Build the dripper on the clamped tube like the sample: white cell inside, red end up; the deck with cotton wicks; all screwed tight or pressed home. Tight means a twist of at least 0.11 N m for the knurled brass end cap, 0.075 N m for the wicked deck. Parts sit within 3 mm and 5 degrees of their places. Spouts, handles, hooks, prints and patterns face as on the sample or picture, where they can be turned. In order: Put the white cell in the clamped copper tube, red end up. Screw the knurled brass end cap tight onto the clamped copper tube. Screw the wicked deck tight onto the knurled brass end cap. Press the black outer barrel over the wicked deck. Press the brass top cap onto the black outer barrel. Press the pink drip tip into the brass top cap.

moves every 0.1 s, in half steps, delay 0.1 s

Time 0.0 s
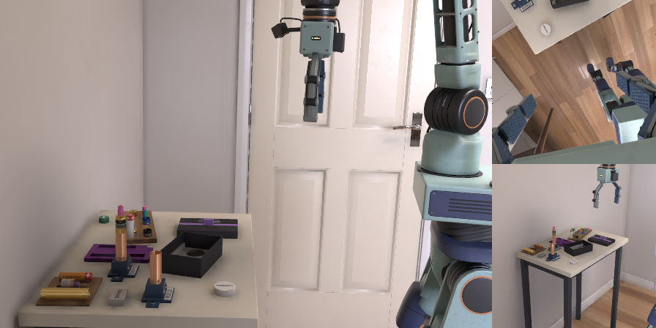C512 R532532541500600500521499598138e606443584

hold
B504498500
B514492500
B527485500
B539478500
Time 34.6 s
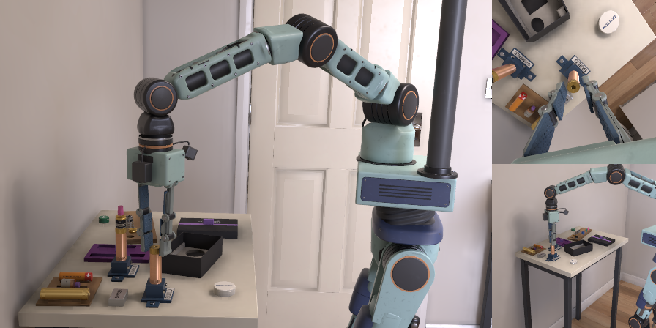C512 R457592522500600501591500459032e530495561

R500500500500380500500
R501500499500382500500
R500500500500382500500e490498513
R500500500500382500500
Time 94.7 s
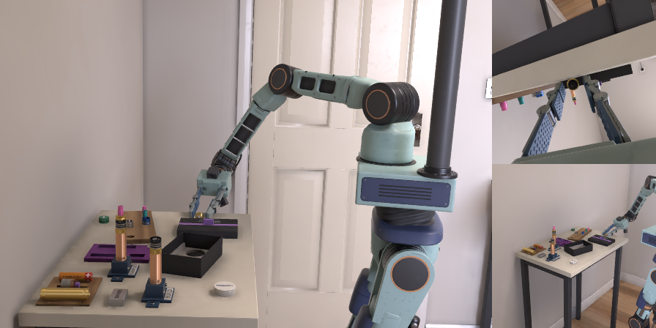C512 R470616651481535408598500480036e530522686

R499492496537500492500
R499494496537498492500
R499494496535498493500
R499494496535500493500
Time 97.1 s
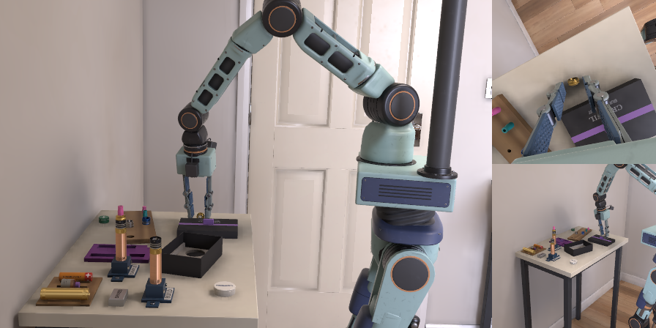C512 R469613645505597524598499480036e518480600

R500510500504506499500
R500510497
R501506499
hold
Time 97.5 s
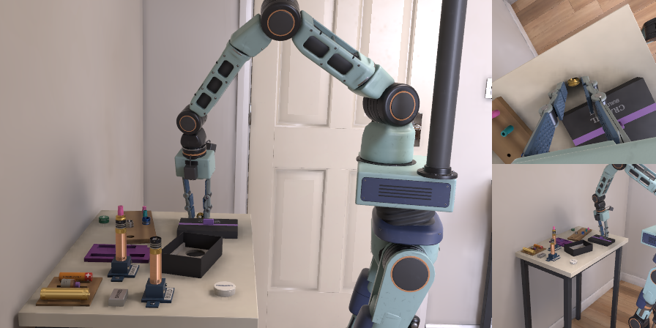C512 R469614645507597525597499477031e517482598

R500500500500500500469
hold
hold
hold
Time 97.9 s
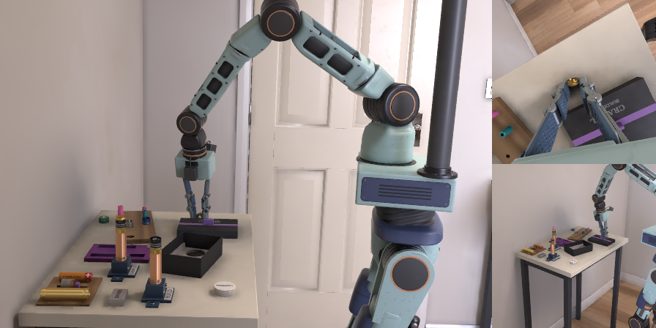C512 R469615645507597525597499477021e517482598

hold
R500496500
R500490500499500501500
R501484501490500504500
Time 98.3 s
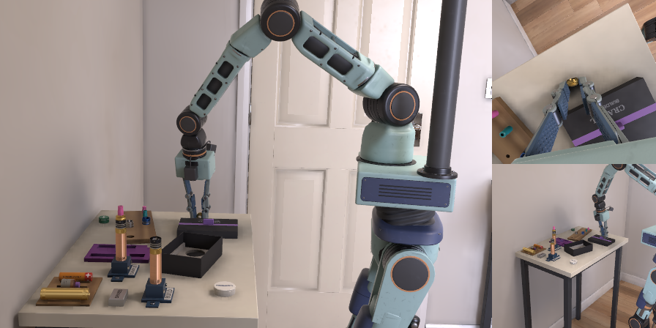C512 R469614645507597525597499477021e517482598

R501482504479500504500
R501484510467498507500
R501490510458498508500
R501494510453498510500
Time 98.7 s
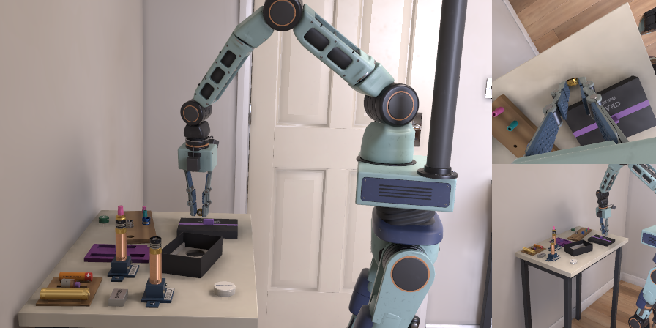C512 R469611645503599511598500478021e519475610

R501494510452498511500
R501496510449500511500
R501496510449500511500
R499498510449498511500
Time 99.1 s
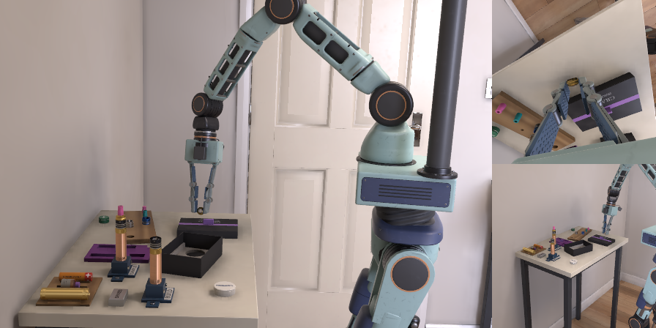C512 R470610648495596472598499479021e524475645

R500502508449498511500
R500504508449500511500
R501506507452500511500
R501508507452500511500
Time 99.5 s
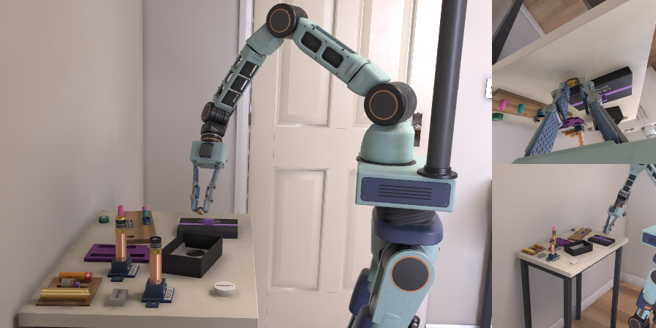C512 R470610649488578438598499480021e526489667

R500510506450500510500
R500512506450500510500
R500512506452500511500
R503512506453502510500
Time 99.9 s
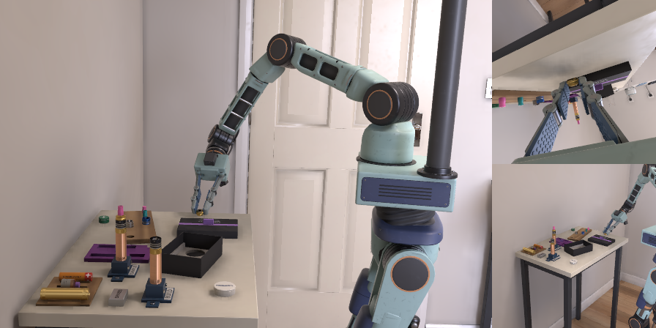C512 R470612651484549414598499481021e528512682

R503512503458502508500
R501510501469502506500
R500506500479500504500
hold
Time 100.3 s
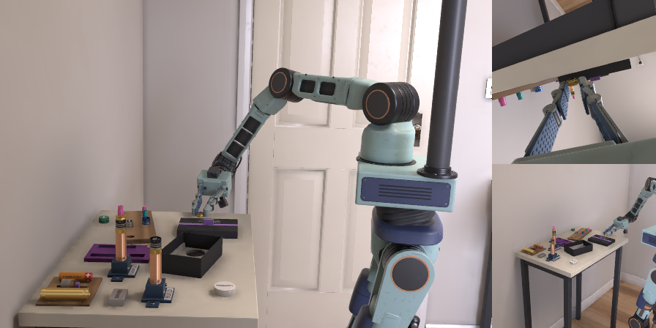C512 R470614651481522404598499480021e531532687

hold
hold
R500502500
hold
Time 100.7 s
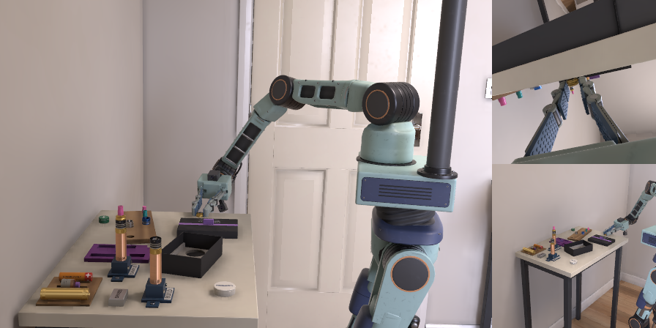C512 R470614651481520404598500480021e531533687

R500506500
R500512500
R500512500
R500508500
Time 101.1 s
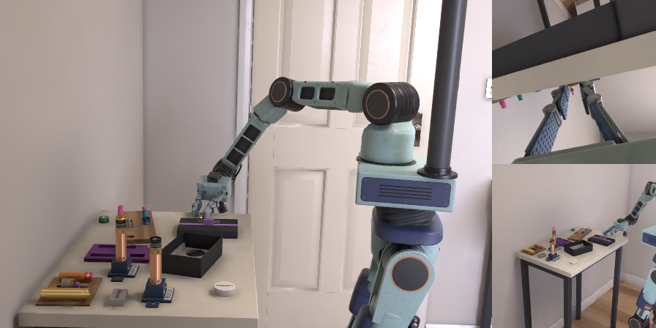C512 R470616651481520404598500480021e531534687

R500504500
R500502500500500500515
hold
hold
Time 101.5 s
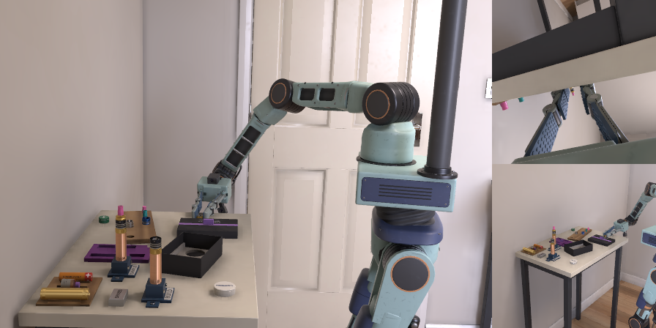C512 R470617651481520404598500480024e531535687

hold
hold
R500496500
R500490500503500500500
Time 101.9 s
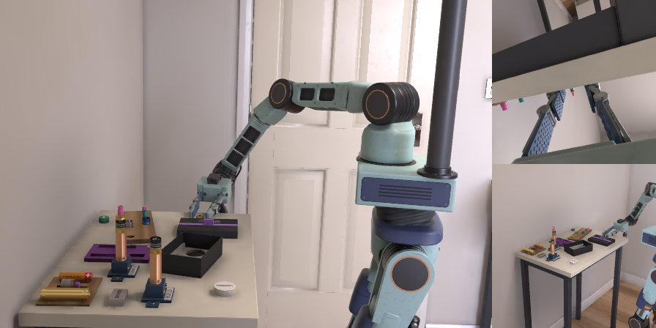C512 R470617651481520404598500480036e531535687

R500482500513500499500
R500478500523500494500
R500480500535500493500
R501486501547500490500
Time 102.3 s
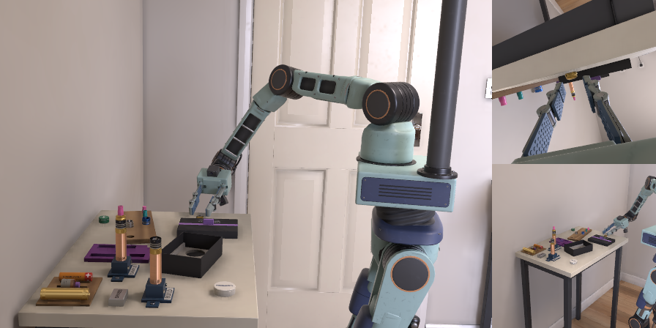C512 R470613651481532407598500480036e530525687

R501486501551500489500
R501488501552498487495
R501490499554498489500
R499492496554500489500
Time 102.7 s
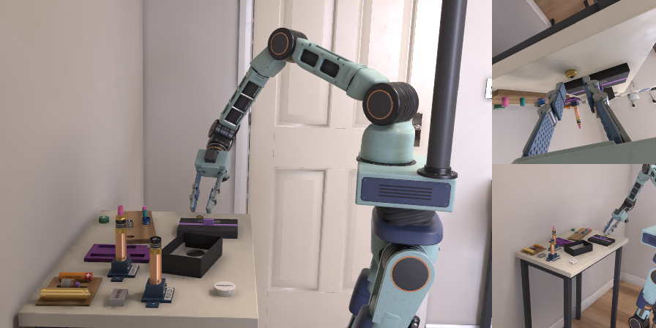C512 R470610652486570430598500480031e527493672

R500494494554500489500
R499498493554500489500
R499500490552498487500
R499500490551498489500
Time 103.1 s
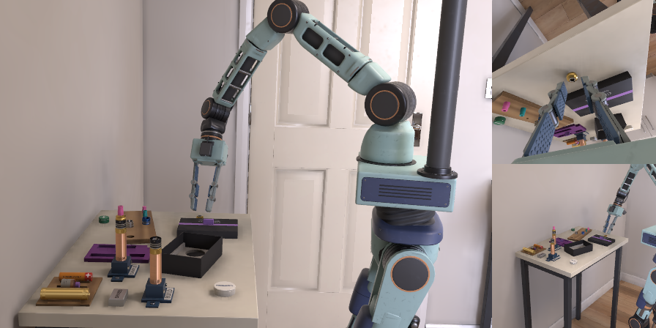C512 R470609650492591459598500480031e525479655

R497500492550500490500
R497502492547500490500
R497502492535500493500
R499502496523500494500
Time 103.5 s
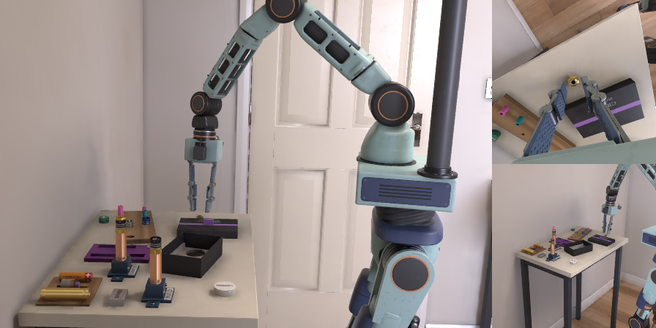C512 R470609648499600495598500480031e522472626

R500502500
R499502499504500499500
hold
hold
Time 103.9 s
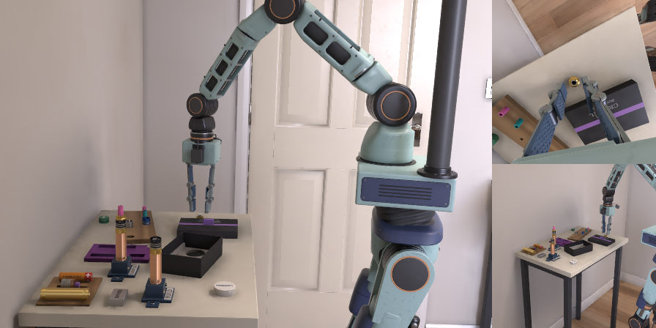C512 R470609648500600500598500480031e521473622

hold
hold
R500512500
R500524500
R499524501
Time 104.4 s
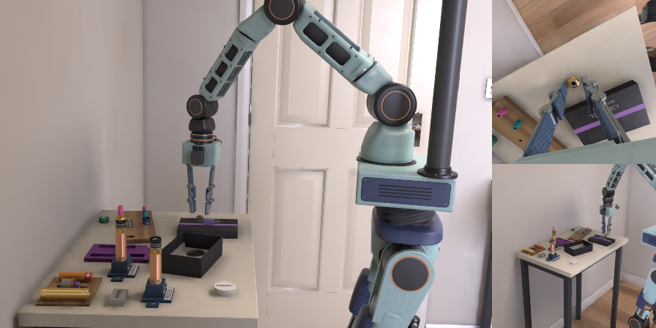C512 R470611648500600500598500480031e520473622

R499516501
R500510500
hold
hold
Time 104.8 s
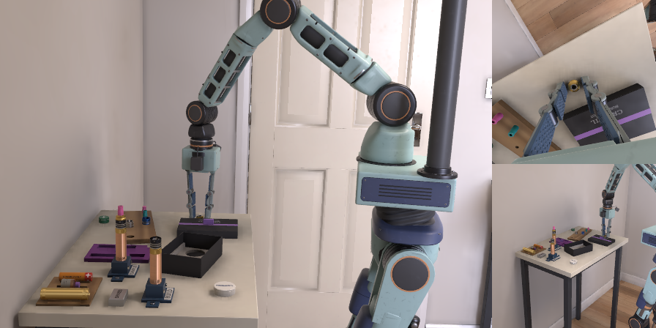C512 R470615649500600500598500480031e518476622

R500498500500500500469
hold
hold
hold
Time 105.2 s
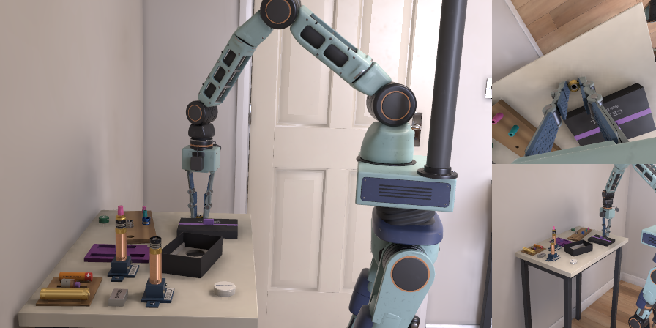C512 R470614649500600500598500480021e518476622

hold
hold
R500496500
R500478500500496500500
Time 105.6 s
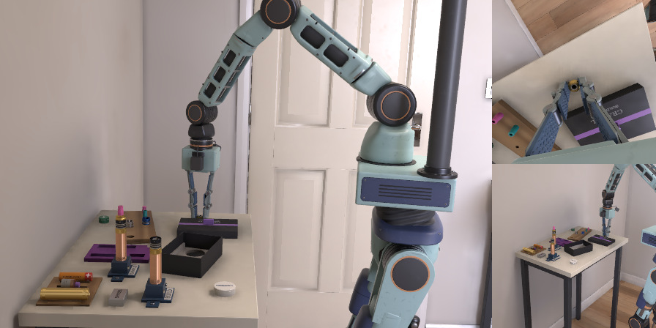C512 R469614649500600500598500480021e518475622

R500456497500492500500
R501434490500486500500
R499420479500480500500
R494428449499478499500
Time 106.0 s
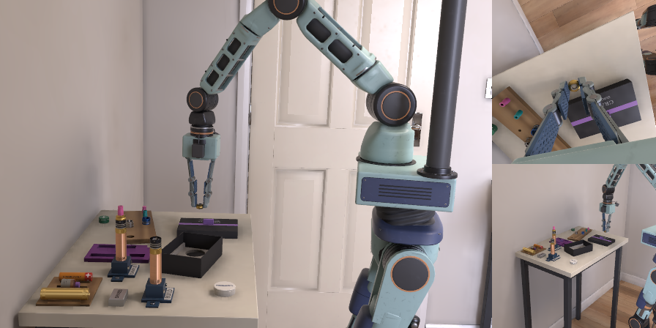C512 R469601646499600500600501490020e526467620

R492448421500476497500
R489470404501474499500
R490482400500476500500
R490486400499476499500
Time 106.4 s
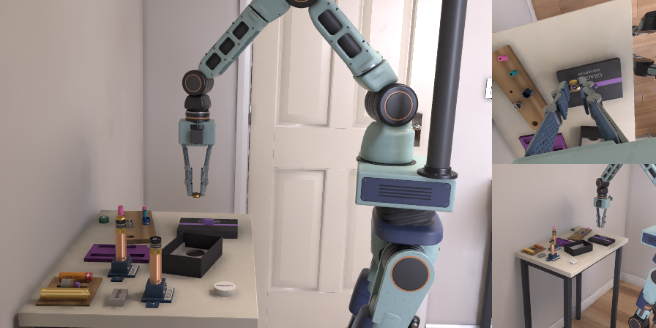C512 R467593627500600501600500509020e531463612

R489486398499476499500
R489486398499476501500
R490486400499476501500
R490484400499476501500
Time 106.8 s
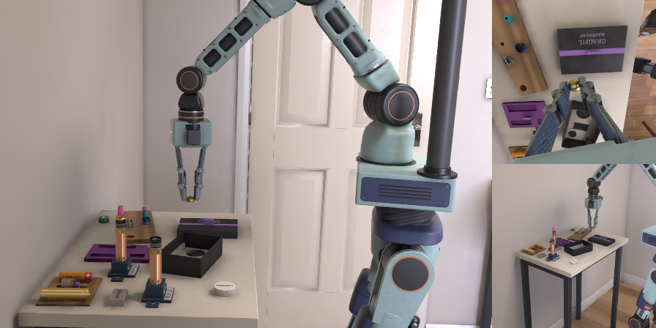C512 R465589605500600500596500527020e533463603

R489486398499476499500
R489486401499476499500
R490486400500476500500
R490486400499476501500
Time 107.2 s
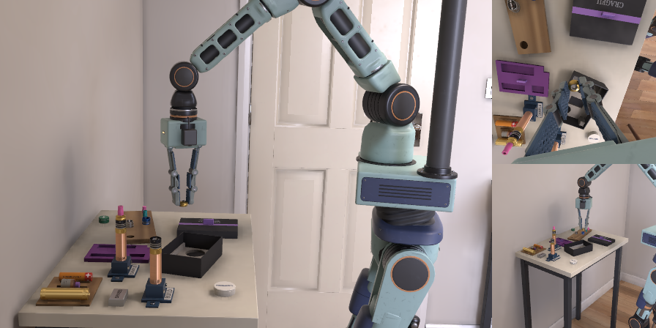C512 R463586583501600500590499544020e533465595

R490486400499476501500
R489484401500476500500
R489484398500476500500
R490486397499476501500
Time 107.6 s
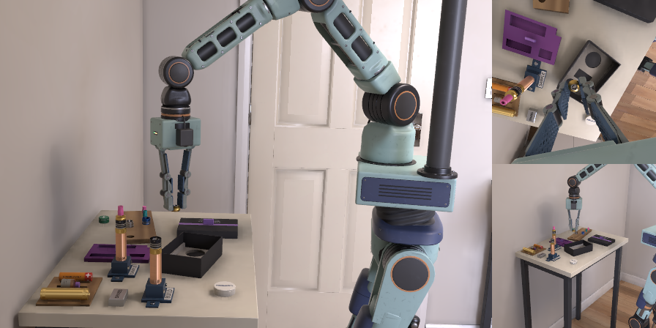C512 R460583560501600501580499560020e532469587

R490486400499476501500
R489486401497476500500
R489486398497476500500
R490488402500476500500
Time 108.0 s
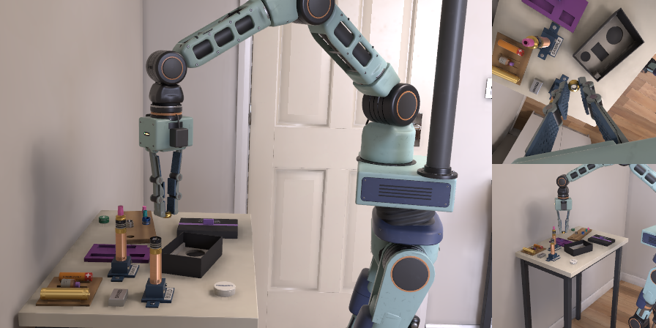C512 R458580541501600500569500572020e530475581

R490492408500478500500
R492504429499482501500
R496516456499488501500
R499512479499494501500
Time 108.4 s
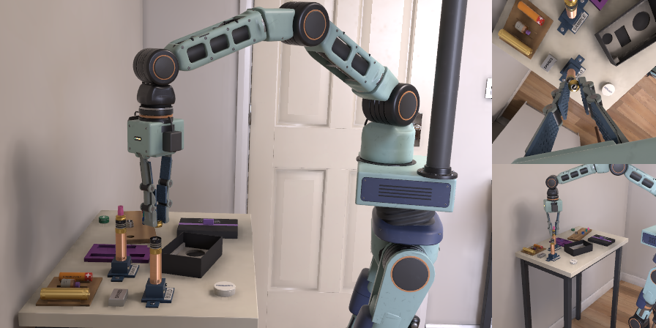C512 R457580523501600501558499582020e527486572

hold
hold
hold
R499512501
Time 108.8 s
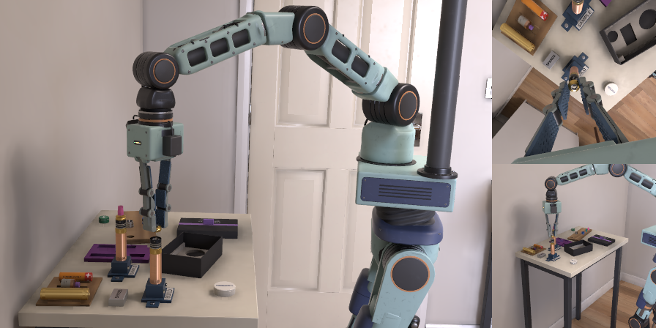C512 R457581522500600500556500583020e526488571

R499524501
R500528500
R500524500
R500522500
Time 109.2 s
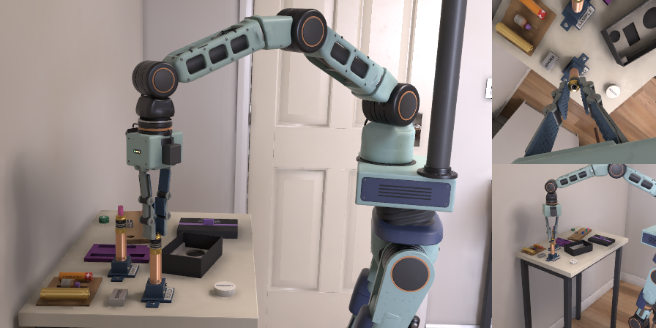C512 R456585522500600500556500583020e525490570

R500530500
R500532500
hold
hold
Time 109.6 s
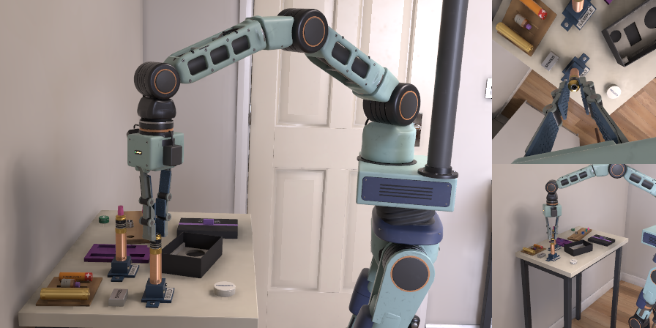C512 R456585522499600500556501583021e525490570

R500518500
R500508500
R500502500
R500498500
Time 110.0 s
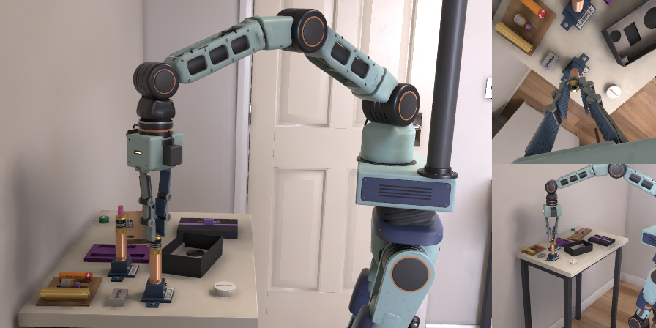C512 R456585522500600500556500583021e526490570

hold
hold
R500498500500500500510
hold
hold
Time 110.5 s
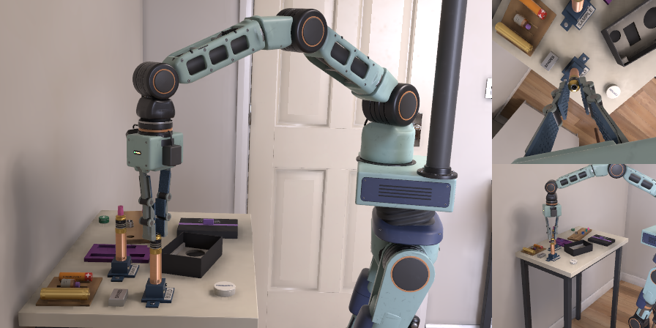C512 R456585522500600500556500583029e526490570

hold
R499490501500500500491
R500472503
R496462521
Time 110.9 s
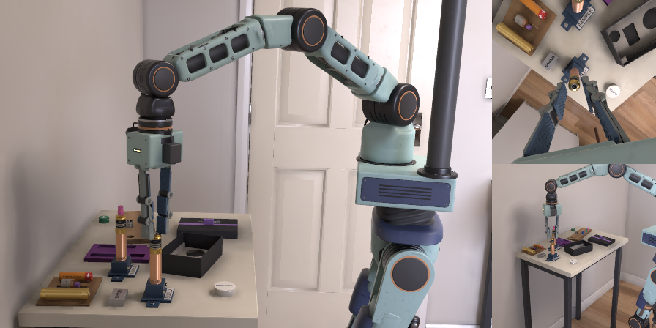C512 R456582522500600500556500583031e526488571

R489470554
R483486579
R481504592
R481514598
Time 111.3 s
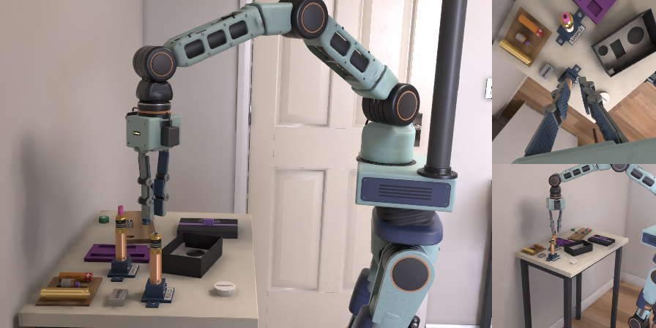C512 R454578535500600500556500583022e526483576

R480518599
R480516599
R480518599
R480518599
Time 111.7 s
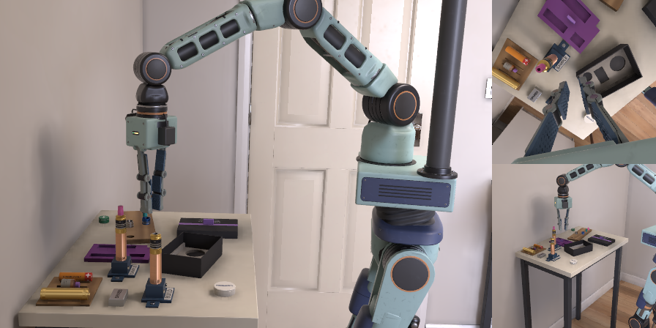C512 R449582556500600500556500583022e524477586

R480518596
R479516598
R480516599
R480516596
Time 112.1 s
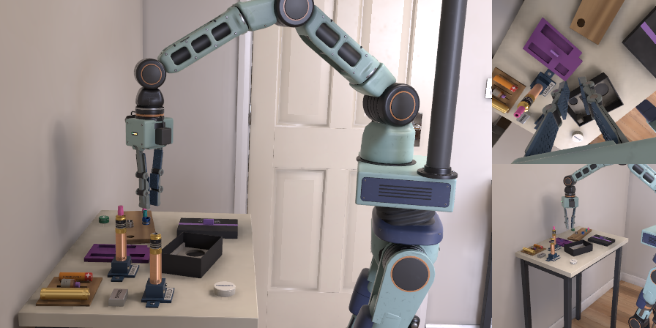C512 R444586581500600499556500583022e521476599

R480518599
R479518598
R480518599
R481518598
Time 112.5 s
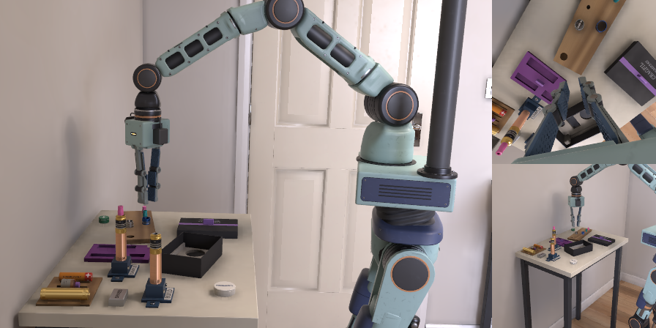C512 R440590603501600499556500583022e517478609

R480516596
R479516598
R480518599
R479518598
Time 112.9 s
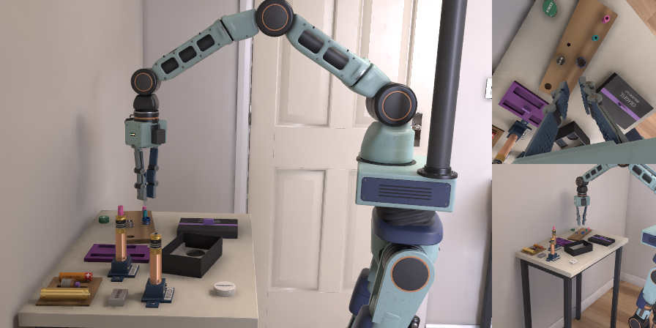C512 R436593621501600499556500583022e514481616

R480518599
R481520598
R480524593
R484532575
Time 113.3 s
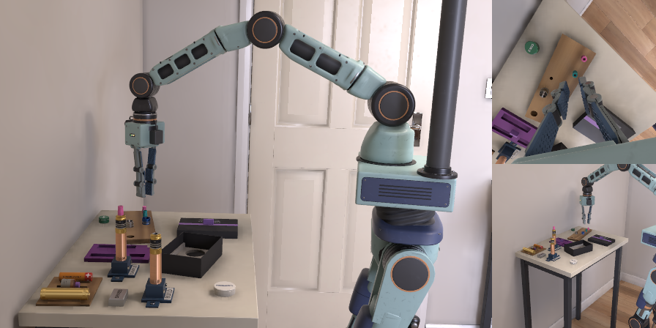C512 R432598643501600499556500583022e510489627

R490540547
R496534518
R499516504
hold
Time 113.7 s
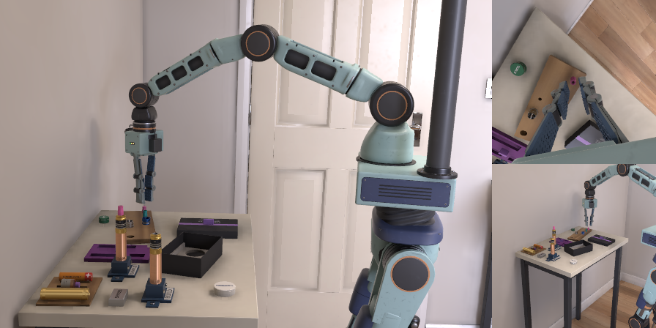C512 R430605652501600499556500583022e507497634

hold
hold
R499518499503500500500
R500534497
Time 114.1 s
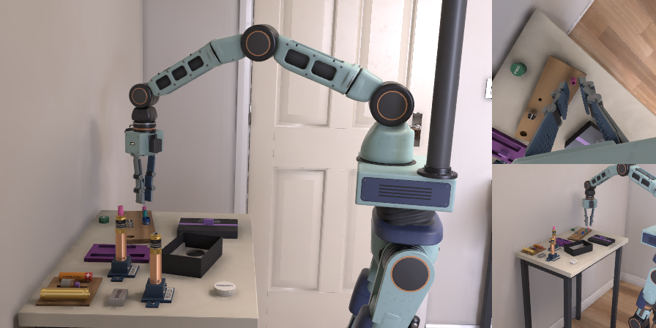C512 R430605652500600500556500583022e507497633

R500536497
R499522501
R500510500
R500504500
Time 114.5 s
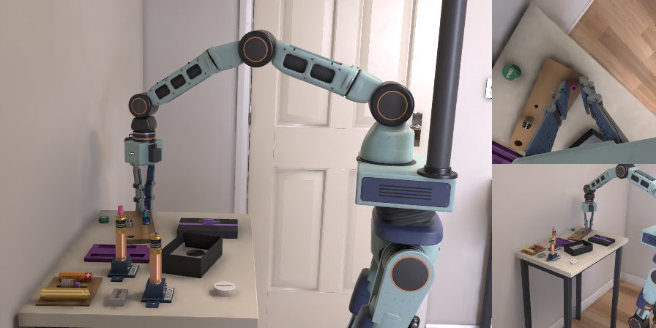C512 R430612651501600501556499583022e506500633

hold
R500500500500500500478
hold
hold
hold
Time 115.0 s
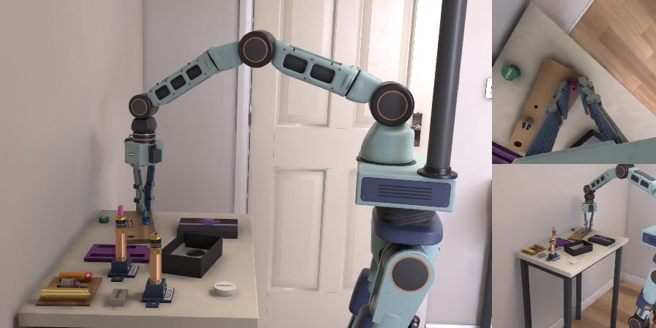C512 R430612651501600501556499583012e506501633

hold
hold
R500496500
R500478500500502500500
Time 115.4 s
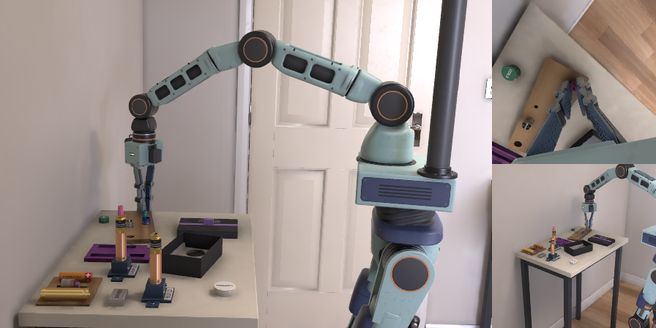C512 R430612651500600501556499583011e506501633

R500456497
R504432484500502500500
R507420467500504500500
R513434439
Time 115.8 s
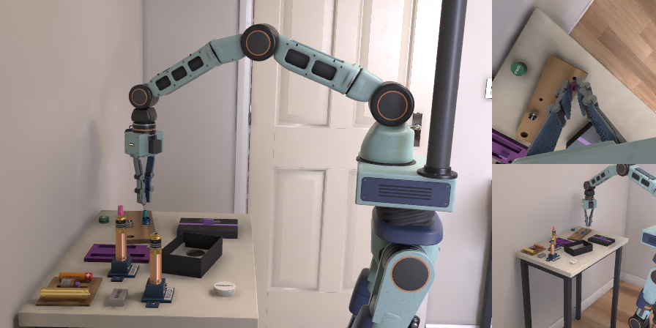C512 R430601649500600501558500582011e509491630

R518460414500504497500
R520478401500504497500
R520482398499504499500
R521482400499504499500
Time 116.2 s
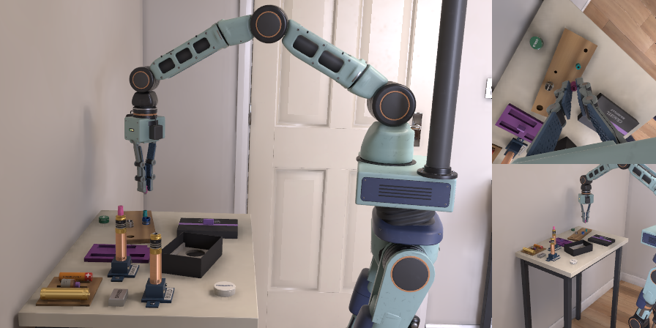C512 R434592633500600501560499580011e512484622

R521484400500504500500
R521484400500504500500
R521484400499504499500
R521484400499504499500
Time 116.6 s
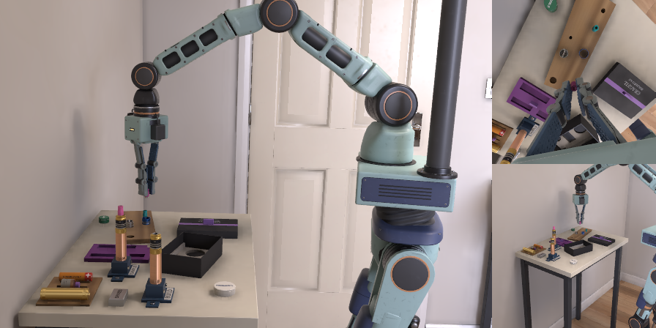C512 R439588608500600501563499578011e518477609

R520484398499504499500
R521484400500504500500
R520484401499504501500
R520484398497504500500
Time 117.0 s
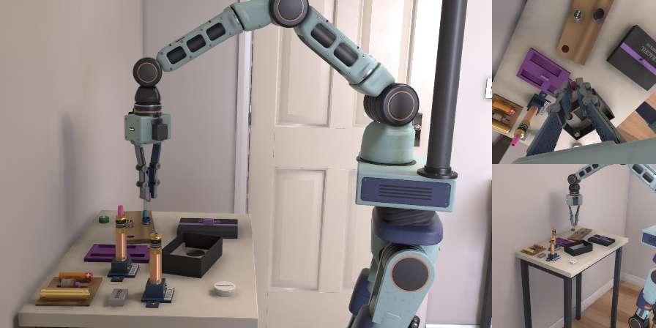C512 R443585586500600501565499576011e522475598

R520484398499504499500
R521484400500504500500
R521484400500504500500
R521482400500504500500
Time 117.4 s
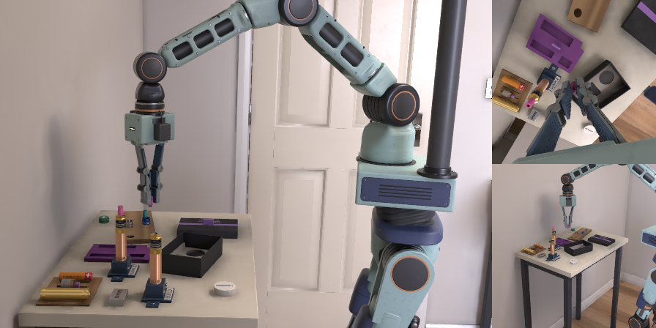C512 R447582566500600501567499574011e524476591

R520484398499504499500
R520484398499504499500
R520486401500504500500
R521486402499504501500
